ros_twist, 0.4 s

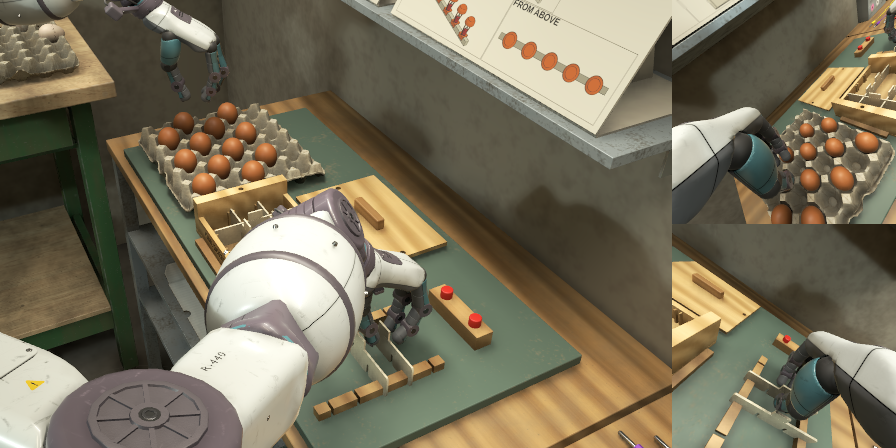R 765 -324 63, 0 -1 -100, 100 -9 0, 14, tips 21 41 154, 30 75 154, 6 75 155. L 781 292 174, 0 0 -100, -89 46 0, 19, tips 21 -39 153, 29 -78 155, 5 -78 154. Base. Camera 258 -919 801, 47 66 -58, 83 -56 2

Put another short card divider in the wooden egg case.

right_twist: {linear: {x: 0.000, y: 0.000, z: 0.000}, angular: {x: 0.00, y: 0.00, z: 0.00}}
right_gripper: {position: 0.003}
right_thumb: {thumb_x: 0.000, thumb_y: 0.015, thumb_z: 0.000}
right_index: {index_x: 0.000, index_y: -0.011, index_z: 0.000}
right_middle: {middle_x: 0.000, middle_y: -0.013, middle_z: 0.002}
left_twist: {linear: {x: 0.000, y: 0.000, z: 0.000}, angular: {x: 0.00, y: 0.00, z: 0.00}}
left_gripper: {position: 0.019}
left_thumb: {thumb_x: 0.000, thumb_y: 0.000, thumb_z: 0.000}
left_index: {index_x: 0.000, index_y: 0.000, index_z: 0.000}
left_middle: {middle_x: 0.000, middle_y: 0.000, middle_z: 0.000}
cmd_vel: {linear: {x: 0.000, y: 0.000}, angular: {z: 0.000}}
